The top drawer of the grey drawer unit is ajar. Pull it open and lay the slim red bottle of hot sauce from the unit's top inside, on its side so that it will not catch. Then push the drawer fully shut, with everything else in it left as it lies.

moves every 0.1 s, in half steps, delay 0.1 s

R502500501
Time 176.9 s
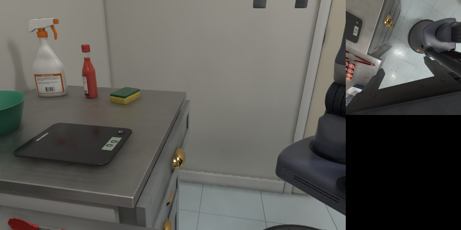C523 R551505380500600500582501557110e618475424

R498510506500496500500
R492528514500492503500
R483548525502486504500
R477566533504482505500
R471580538505478506500
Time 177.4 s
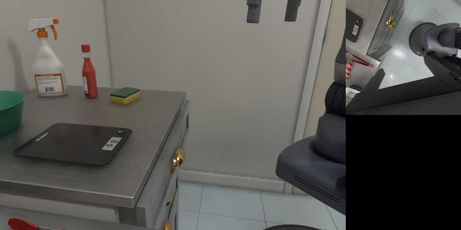C523 R548513383498600501577501563110e619475425

R469584540505476509500
R469584540504476508500
R468588541504474508500
R468586538505474506500
R469586540507476508500
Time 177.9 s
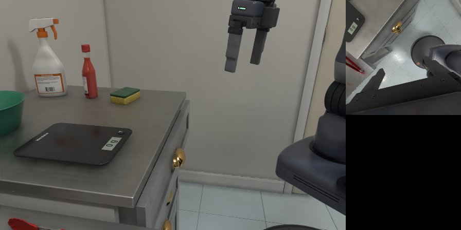C523 R539537394490599504560503580110e621475427

R469586540505476509500
R469588540504476508500
R468588538504476508500
R468588538505474509500
R469586537507476508500
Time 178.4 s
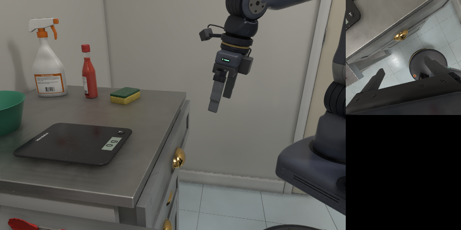C523 R529564405481598505537502593110e614476426

R469588534505478506500
R470586530504482508500
R469584527503486510500
R470580522503488510500
R473580519504490508500
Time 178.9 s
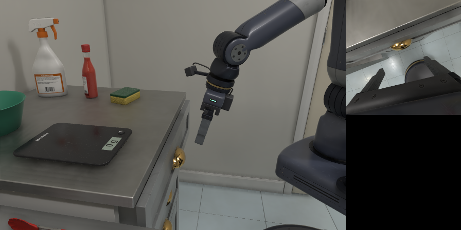C523 R521586412474597505523501597110e603478425

R473578515504494508500
R474574510503496510500
R478560508501498508500
R485544506501500506500
R493524502
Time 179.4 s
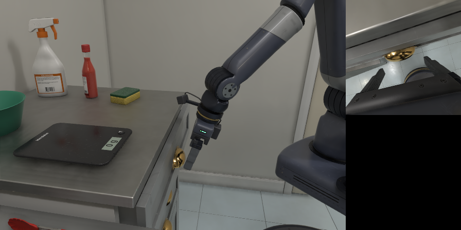C523 R513606415467594506518500598110e587485423

R497508500
hold
hold
hold
hold
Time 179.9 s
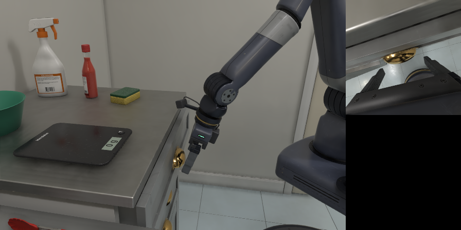C523 R512608415467594506518500598110e584487422

hold
R503498502
hold
R502498501
hold
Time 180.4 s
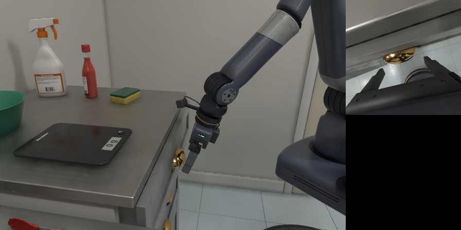C523 R513608415467594506518500598110e584487422

hold
R490502503
R478504506
R475506506
R478506506
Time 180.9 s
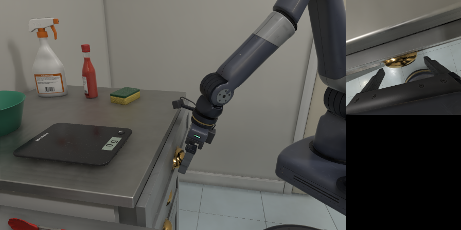C523 R509608416467594506518500598110e582488423

R486502505
R496500502
hold
hold
R502498501499500502460
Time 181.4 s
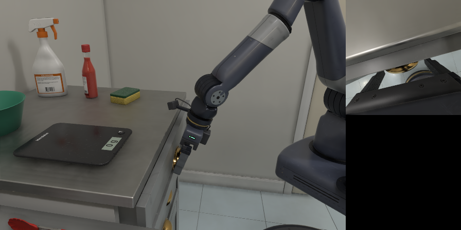C523 R507609416467594506518500598110e580490423

R502498501500500500460
R502498501500500500460
R500498500500500500460
R502498504500500500490
R502498504500500500490
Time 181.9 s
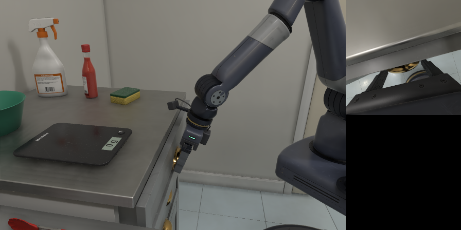C523 R507609416467594506518500598092e580490422

R505498504500500500490
R519498502
R537498498500500497500
R559498492
R573498491499500494500
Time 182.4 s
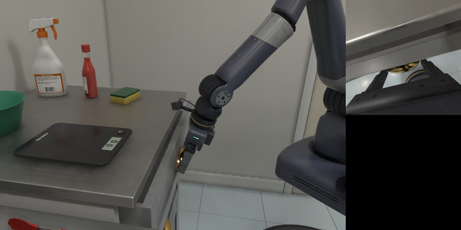C523 R510609415466594506518500598092e581488422

R580498488499500492500
R581498490499500492500
R584498489499500492500
R584498489497500490500
R583498488497500490500
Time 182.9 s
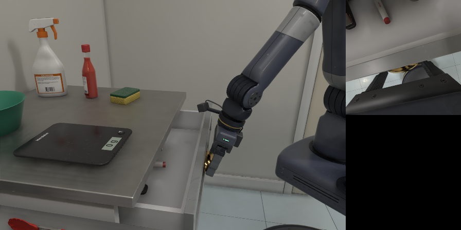C523 R530609411470595505518500598092e592483421

R581498490497500490500
R576498490499500492500
R567496491499500492500
R553496493
R538496497499500494500
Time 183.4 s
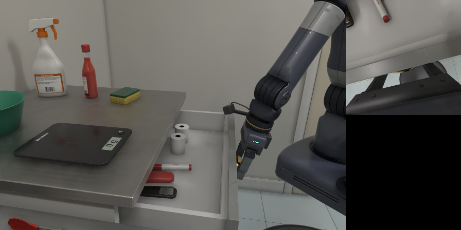C523 R548609408474596504518500598092e602479421

R523498500499500494500
hold
hold
hold
hold
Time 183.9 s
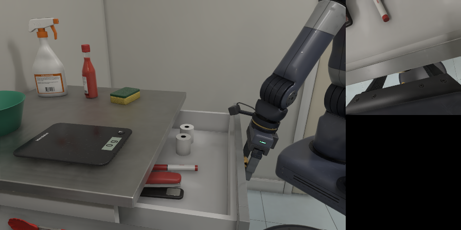C523 R552609408476597504518500598092e604479421

hold
R505498504501500498518
hold
hold
hold
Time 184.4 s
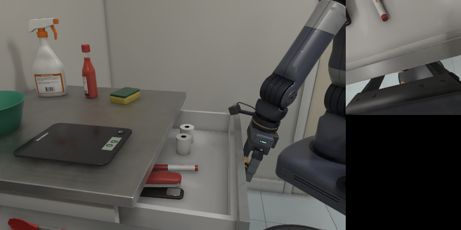C523 R552609408476597505518500598110e604478421

R504488501498500499500
R510468500498500493500
R514444498497500490500
R511420499497500490500
R504406501498500493500
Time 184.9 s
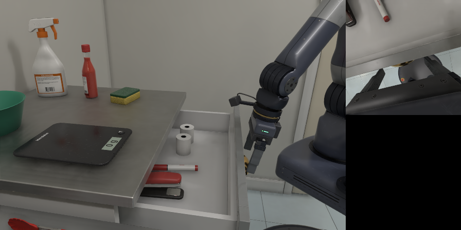C523 R554600408481598503518500598110e611476424

R499398504499500494500
R485404513500498497500
R459418527499494502500
R437432539501490506500
R425452548501488508500
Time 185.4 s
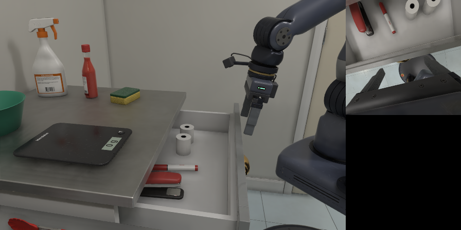C523 R546574413482598501513501599110e627474431

R417462552501490511500
R414468552502492514500
R410470554502494517500
R409474556503496520500
R409476556503498522500
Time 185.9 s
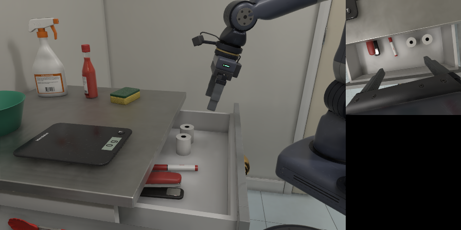C523 R522565426469595500506501600110e617475431

R408478557503500522500
R408482557503502522500
R408486557503504525500
R409486556503506525500
R408488557503508525500
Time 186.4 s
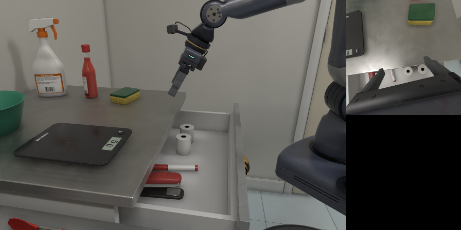C523 R496560442450587503508500600110e603478433

R405490558504510528500
R409492556504508528500
R409492556504508528500
R409492559505508529500
R412490556506508528500
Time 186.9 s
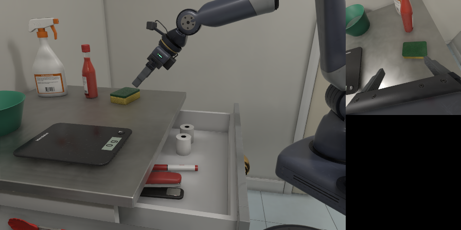C523 R469558457431571511515500599110e588485438

R409490556505508526500
R414490552505506526500
R422492548506506525500
R435492541504504521500
R454494527502502517500
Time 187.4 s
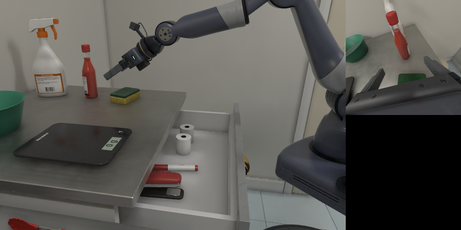C523 R448556470419555517521499598110e575493443

R473494515
hold
R500498500500502503500
hold
R504498498500500500500
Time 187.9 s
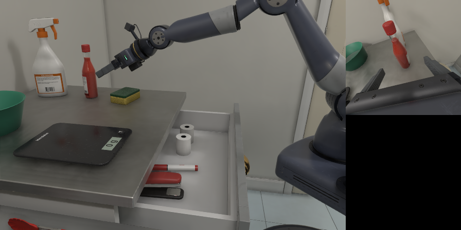C523 R443555473415550519522500598110e570498445

R496502502500500500478
R481512505
R467522507
R458526508
R454526510
